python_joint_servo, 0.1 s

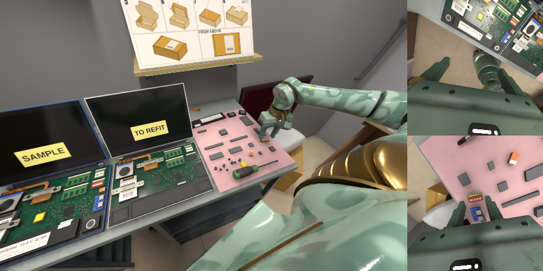R joints 109 102 -110 114 -126 97 11, 322 -518 46, 0 0 -100, 46 89 0, 45. L joints 137 61 -104 117 158 -123 99, 401 283 272, 0 0 -100, 0 -100 0, 110. Torso joints 291. Base. Head -36 46. Camera 150 -47 478, 56 -41 -72, -59 -81 0
right.servo_j([1.897, 1.785, -1.926, 1.993, -2.196, 1.696, 0.188])
right.gripper.move(0.045)
left.servo_j([2.388, 1.070, -1.809, 2.044, 2.752, -2.155, 1.722])
left.gripper.move(0.110)
torso.move(0.291)
base.move(0.000, 0.000, 0.000)
head.move(-0.627, 0.803)

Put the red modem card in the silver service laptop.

right.servo_j([1.885, 1.784, -1.955, 1.995, -2.193, 1.638, 0.213])
head.move(-0.624, 0.803)
